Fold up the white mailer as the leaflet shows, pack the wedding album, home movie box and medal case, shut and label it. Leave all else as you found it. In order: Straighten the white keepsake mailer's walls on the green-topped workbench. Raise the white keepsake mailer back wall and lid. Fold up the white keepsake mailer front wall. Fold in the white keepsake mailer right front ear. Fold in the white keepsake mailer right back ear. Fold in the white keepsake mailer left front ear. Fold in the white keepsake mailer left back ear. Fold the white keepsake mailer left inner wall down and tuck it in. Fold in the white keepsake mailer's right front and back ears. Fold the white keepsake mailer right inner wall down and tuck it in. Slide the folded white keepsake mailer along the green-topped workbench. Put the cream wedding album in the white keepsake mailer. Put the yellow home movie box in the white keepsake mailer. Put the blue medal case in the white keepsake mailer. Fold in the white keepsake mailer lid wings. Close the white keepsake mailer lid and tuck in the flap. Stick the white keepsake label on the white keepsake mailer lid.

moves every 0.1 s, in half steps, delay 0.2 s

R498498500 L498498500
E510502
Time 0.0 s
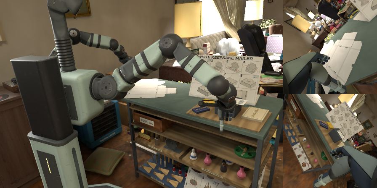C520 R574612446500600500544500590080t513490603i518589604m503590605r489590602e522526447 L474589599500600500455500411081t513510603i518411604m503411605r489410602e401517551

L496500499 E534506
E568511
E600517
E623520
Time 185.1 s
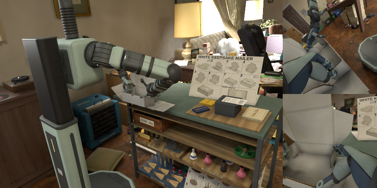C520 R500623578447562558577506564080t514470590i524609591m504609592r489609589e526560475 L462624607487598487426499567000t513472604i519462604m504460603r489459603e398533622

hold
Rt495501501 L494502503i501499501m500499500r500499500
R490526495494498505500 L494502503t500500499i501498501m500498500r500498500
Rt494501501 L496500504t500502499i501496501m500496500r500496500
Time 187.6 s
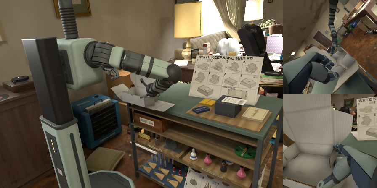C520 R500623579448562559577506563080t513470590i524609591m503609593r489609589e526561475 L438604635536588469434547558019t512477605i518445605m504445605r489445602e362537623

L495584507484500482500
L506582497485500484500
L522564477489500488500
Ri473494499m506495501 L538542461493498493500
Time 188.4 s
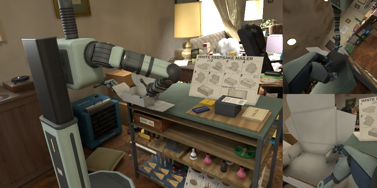C520 R499623579446561558576505565080t512470591i520614586m511595598r489609589e526561476 L438627635554571454447571546019t512477605i518445605m504445605r489445602e375570616

Ri478486505m499511496 L501500501t500501500i500499500m500499500r500499500
Rt494501500i478485506m499513495 L507500507500504500500t500504500i500496500m500496500r500495500
Ri479483507m499514494 L511496512500506500500t500508500i500492500m500492500r500492500
Rt495501500i479482507m500513493 L518476505500504500500t500510500i500490500m500490500r500490500
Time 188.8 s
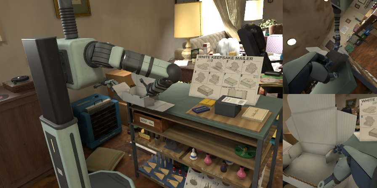C520 R499623580446561558575505566080t511470590i519614586m508599597r489609589e526561476 L438627635554571454447571546020t512477605i518444605m503444606r489444602e375570616

Ri479481508m499513494 L519456494499502499500t500509500i500492500m500492500r500492500
Rt495501501i479480508m499512494 L522452480496500496500t500505500
Rt496501501i480480508m499512494 L531458469495500494500
Ri480479507 L539468462
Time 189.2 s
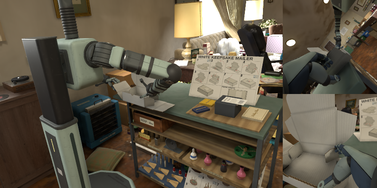C520 R499622580446561558575504565080t511470590i519614587m506605594r489609589e526561476 L441624637553570452449571548037t512485605i518435606m503436606r489435603e378568617

Ri480479508m500512494 L545476460499500499500
Ri480479508 L545482457
R501532489t496501501i480479507m501512493 L545486457
Ri480478507m502512493 L545490457
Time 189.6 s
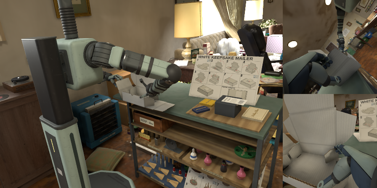C520 R499622579447561559576504565080t512470590i519611589m503607593r489609589e526561476 L447616630554567450451574546043t512489605i518433605m503433606r489432603e372563619

Rm502512493 L545494457m501499499
Rt496501501i481478507m503512494 L545500457501500501500
Rm504511494 L543506458504500504500e511498501
Rt496501500 L539510462512500513500e511484506
